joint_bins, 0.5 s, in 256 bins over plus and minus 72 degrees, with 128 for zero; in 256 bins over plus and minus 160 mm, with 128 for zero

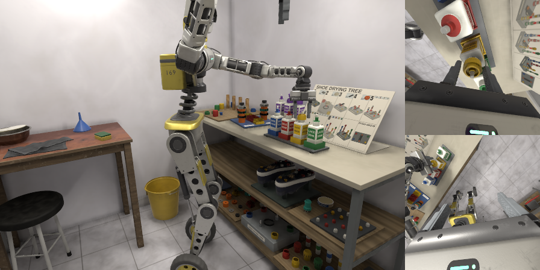R joints 158 28 -135 74 -36 106 -151, 407 -224 1345, 0 0 -100, 0 -100 0, 110. L joints 74 10 -76 60 -103 84 138, 545 20 929, 0 -17 -99, 100 2 0, 50. Torso joints 461. Base. Camera 281 -1269 1231, -17 94 -30, 99 17 -4

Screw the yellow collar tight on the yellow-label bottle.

128 128 128 128 128 128 128 255 132 118 121 118 123 136 130 116 128 128 128 128
